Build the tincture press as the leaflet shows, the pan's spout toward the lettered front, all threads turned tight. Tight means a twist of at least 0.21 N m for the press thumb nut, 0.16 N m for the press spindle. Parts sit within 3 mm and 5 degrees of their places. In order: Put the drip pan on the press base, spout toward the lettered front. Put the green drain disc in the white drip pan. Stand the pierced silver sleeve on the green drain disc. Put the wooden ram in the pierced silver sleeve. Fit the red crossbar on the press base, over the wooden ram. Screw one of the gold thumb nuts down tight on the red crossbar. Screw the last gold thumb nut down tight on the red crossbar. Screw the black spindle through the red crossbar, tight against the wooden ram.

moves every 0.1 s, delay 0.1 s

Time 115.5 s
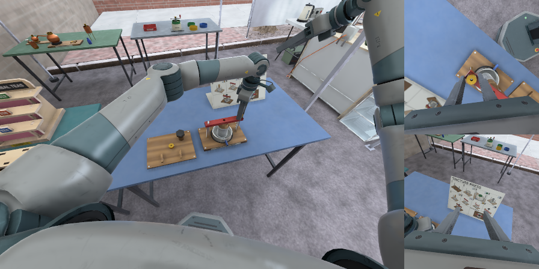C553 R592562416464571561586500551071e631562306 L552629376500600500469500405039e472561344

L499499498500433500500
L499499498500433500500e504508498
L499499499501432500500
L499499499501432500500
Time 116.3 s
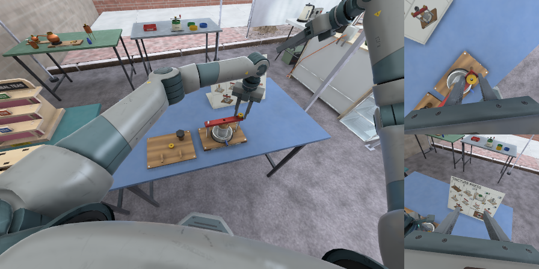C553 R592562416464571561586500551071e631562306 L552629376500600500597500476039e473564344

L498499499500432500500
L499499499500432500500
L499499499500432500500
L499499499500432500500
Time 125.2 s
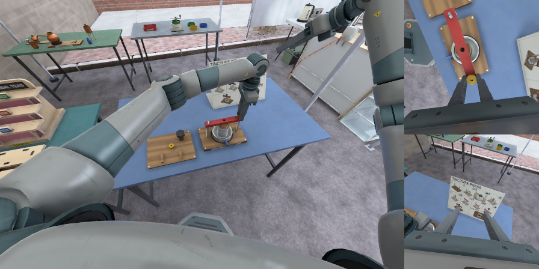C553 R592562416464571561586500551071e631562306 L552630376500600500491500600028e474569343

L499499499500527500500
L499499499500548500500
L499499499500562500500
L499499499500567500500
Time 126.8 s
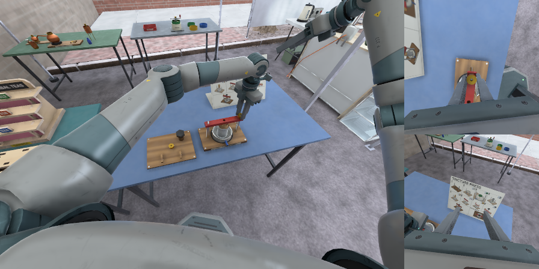C553 R592562416464571561586500551071e631562305 L552630376500600500529500404028e472562344

L498499498500567501500
L498499499500568501500
L498499499500568501500
L498499499500568500500
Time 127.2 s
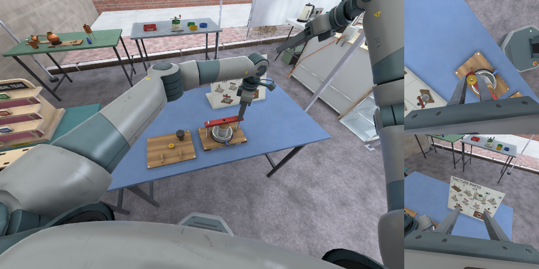C553 R592562416464571561586500551071e631562306 L552630376500600500450500414028e473560344

L498499499500567500500
L498499499500567500500
L498499499500567500500
L499499499500568500500
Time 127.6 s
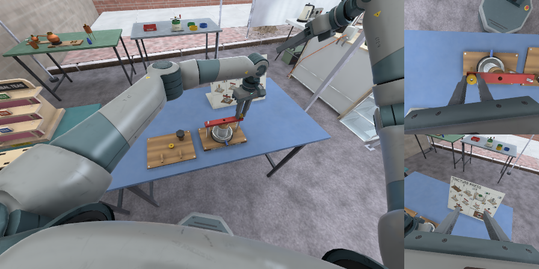C553 R592562416464571561586500551071e631562306 L552630376500600500403500477028e472559345

L499499499501568500500
L499499499501568500500
L499499499501568500500
L499499499500561500500
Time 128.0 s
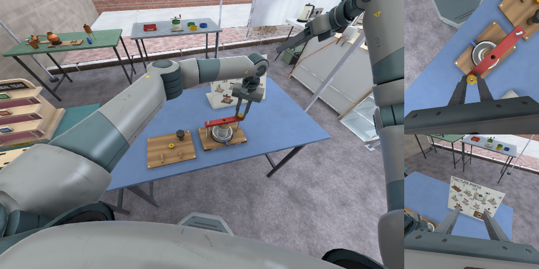C553 R592562416464571561586500551071e631562306 L552630376500600500417500556028e472558345

L499499499500540500500
L499499499500519500500
hold
hold
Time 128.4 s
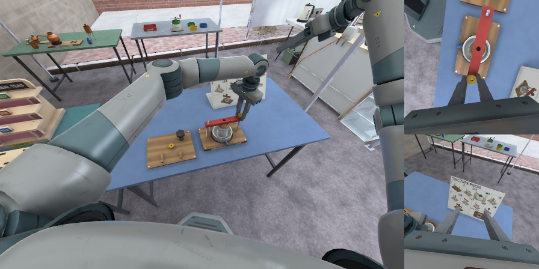C553 R592562416464571561586500551071e631562306 L552630376500600500442500582028e472558345

hold
L499499499500500500511
hold
hold
hold
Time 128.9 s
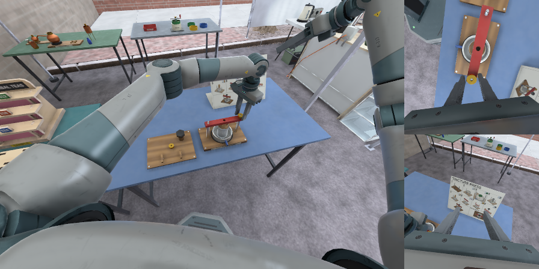C553 R592562416464571561586500551071e631562306 L552630376500600500442500582039e473558345

L498499499501493500500
L498499499501474500500e503506499
L498499499500454500500
L499499498500441500500
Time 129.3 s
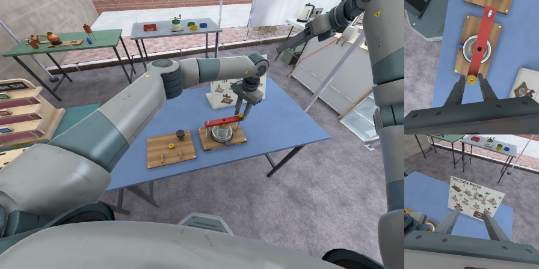C553 R592562416464571561586500551071e631562306 L552630376500600500429500571039e472559345

L499499499500436500500
L499498499500435500500
L499499499500435499500
L499499499500436499500
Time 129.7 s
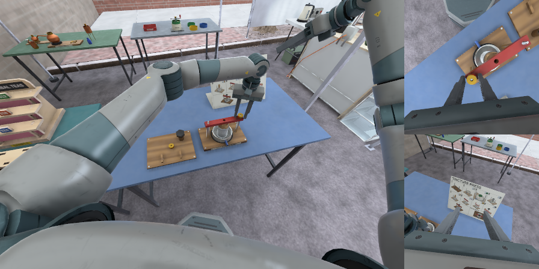C553 R592562416464571561586500551071e630562306 L552630376499600500400499502039e473559344

L498499499500436499500
L498499499500436500500
L498499498500435500500
L499499498500435500500
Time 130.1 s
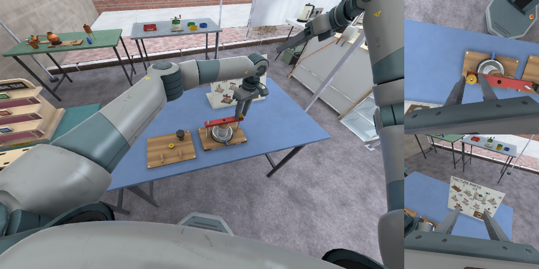C553 R592562416464571561586500551071e631562306 L552630376500600500428500431039e473560344

L499499499500435500500
L499499499500436500500
L499499499501436500500
L499499499501436499500e502508499
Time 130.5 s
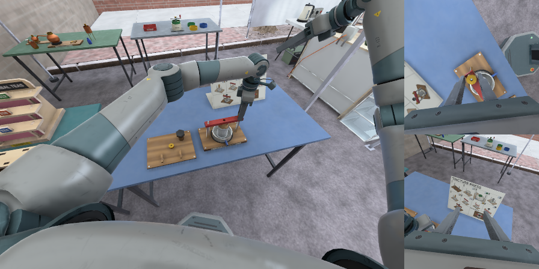C553 R592562416464571561586500551071e631562306 L552630376500600500498500400039e473561344

L499498499501442499500
L498499499500461499500
hold
hold
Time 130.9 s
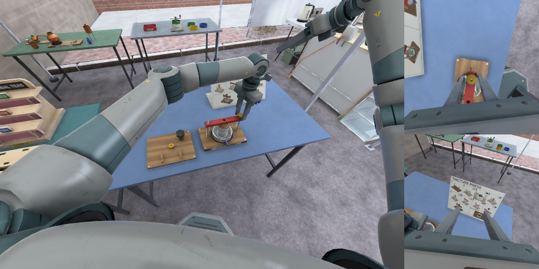C553 R592562416464571561586500551071e631562306 L552630376500600500556500417039e472563344

L499499499500500500483
hold
hold
L499499499500500500500
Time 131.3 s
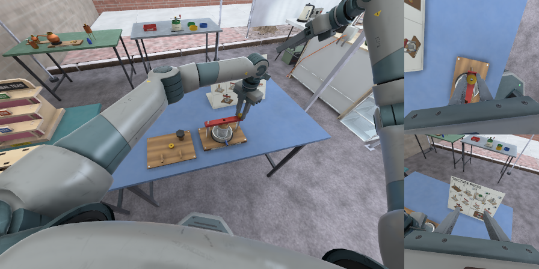C553 R592562416464571561586500551071e631562306 L552630376500600500558500418028e472563344

L499499499500506500500
L499499499500525500493
L499499499500544500500
L499499499500557500500
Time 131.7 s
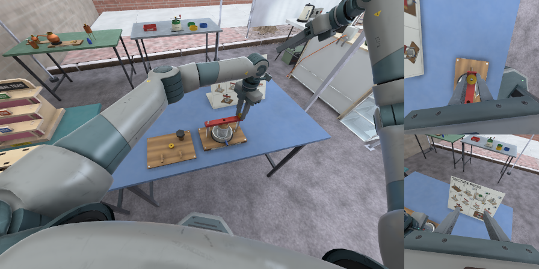C553 R592562416464571561586500551071e631562306 L552630376500600500536500407028e473562344

L499499499500561500500
L499499499500562500500
L499499498500562500500
L499499498500562500500
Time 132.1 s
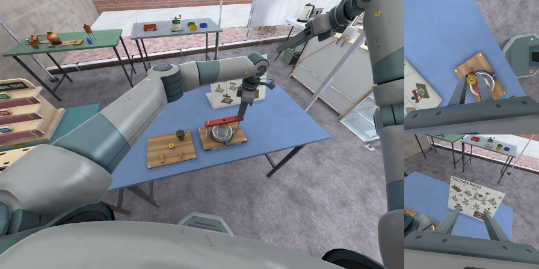C553 R592562416464571561586500551071e631562306 L552630376500600500463500407028e473561344

L499499498501562500500
L499499498501562500500
L499499498501562500500
L499499498500562500500
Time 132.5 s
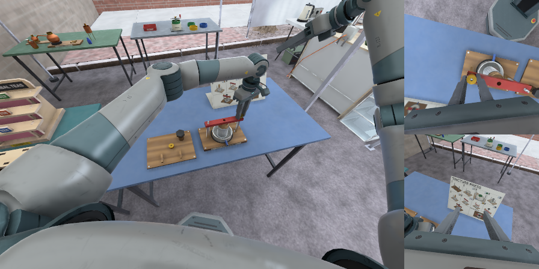C553 R592562416464571561586500551071e631562306 L552630376500600500410500457028e472560344

L499499498500562500500
L498499498500562500500
L498499498500562501500
L498499498500562501500
